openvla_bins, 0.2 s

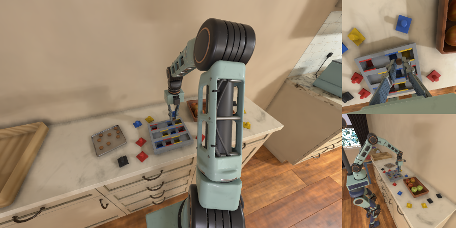R 15 16 785, -1 74 68, 95 -21 24, 19. Base. Camera 637, 0 -73 -68

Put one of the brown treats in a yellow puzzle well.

144 127 135 129 130 129 21 128 128 128
